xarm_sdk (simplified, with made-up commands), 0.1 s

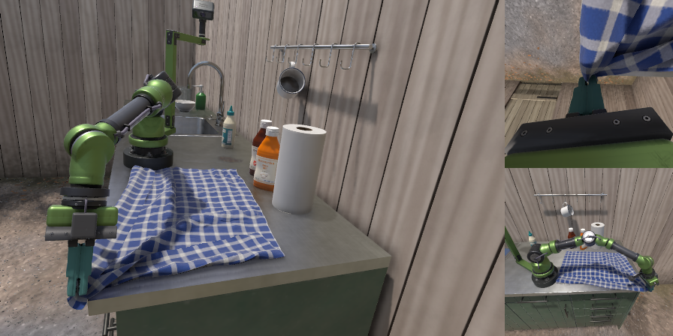R 246 -630 29, 15 -39 -91, 76 64 -15, 4. Camera 561 -962 385, -17 93 -32, 97 22 11
arm.set_servo_cartesian([246.0, -630.3, 29.2, -170.7, 22.8, 133.8])
arm.set_gripper_position(32)

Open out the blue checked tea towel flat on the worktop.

arm.set_servo_cartesian([246.1, -630.3, 31.0, -170.6, 22.9, 133.8])
arm.set_gripper_position(340)
